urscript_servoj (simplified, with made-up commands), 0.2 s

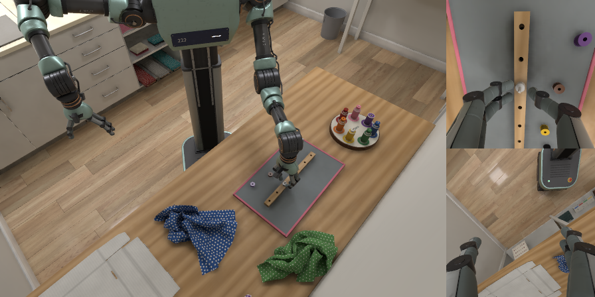R joints -19 110 112 -78 65 112, 415 -456 271, 0 0 -100, 0 100 0, 126, tips 0 -75 146, 12 74 147, -12 74 147. L joints 37 1 57 -2 -90 36, 620 253 54, 6 5 -100, -81 -59 -8, 23, tips 0 20 146, 12 -19 147, -12 -20 147. Torso joints 808. Base. Camera 1172 -56 1056, -60 7 -80, 16 99 -3
right: servoj([-0.3254, 1.9259, 1.9487, -1.3611, 1.1381, 1.9609])
right: rq_move(0)
right: set_thumb([0.000, -0.075, 0.146])
right: set_index([0.012, 0.074, 0.147])
right: set_middle([-0.012, 0.074, 0.147])
left: servoj([0.6422, 0.0116, 0.9938, -0.0361, -1.5728, 0.6206])
left: rq_move(209)
left: set_thumb([0.000, 0.020, 0.146])
left: set_index([0.012, -0.019, 0.147])
left: set_middle([-0.012, -0.020, 0.147])
set_torso([0.808])
set_base([0.000, 0.000, 0.0000])

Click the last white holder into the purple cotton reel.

right: servoj([-0.3246, 1.9249, 1.9491, -1.3620, 1.1389, 1.9613])
left: servoj([0.6427, 0.0094, 0.9560, -0.0380, -1.5333, 0.6236])
left: rq_move(231)
left: set_thumb([0.000, 0.016, 0.146])
left: set_index([0.012, -0.014, 0.147])
left: set_middle([-0.012, -0.014, 0.147])
